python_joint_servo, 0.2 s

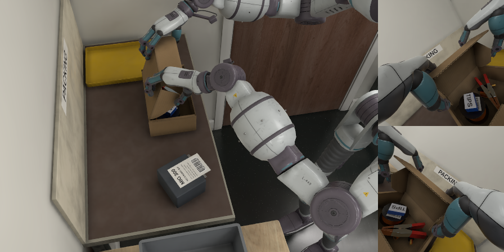R joints -13 38 35 110 71 -49 -28, 513 -588 980, 42 7 -90, 89 15 43, 69, tips 23 14 153, 30 104 155, 6 103 154. L joints 51 0 -73 96 -1 -60 48, 566 -392 981, 33 -27 -90, -69 58 -43, 70, tips 23 -13 154, 29 -104 155, 5 -103 154. Torso joints 565. Base. Camera 835 374 1888, -25 -55 -80, -91 42 0
right.servo_j([-0.228, 0.669, 0.607, 1.922, 1.241, -0.863, -0.497])
right.gripper.move(0.069)
right.move_thumb(0.023, 0.014, 0.153)
right.move_index(0.030, 0.104, 0.155)
right.move_middle(0.006, 0.103, 0.154)
left.servo_j([0.884, -0.004, -1.273, 1.678, -0.009, -1.046, 0.834])
left.gripper.move(0.070)
left.move_thumb(0.023, -0.013, 0.154)
left.move_index(0.029, -0.104, 0.155)
left.move_middle(0.005, -0.103, 0.154)
torso.move(0.565)
base.move(0.000, 0.000, 0.000)

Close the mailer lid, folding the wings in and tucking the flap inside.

right.servo_j([-0.268, 0.643, 0.628, 1.947, 1.252, -0.857, -0.518])
right.gripper.move(0.068)
right.move_index(0.029, 0.103, 0.155)
left.servo_j([0.854, 0.007, -1.283, 1.711, -0.038, -1.062, 0.842])
left.gripper.move(0.069)
left.move_thumb(0.023, -0.014, 0.154)
left.move_index(0.029, -0.103, 0.155)
left.move_middle(0.006, -0.104, 0.154)
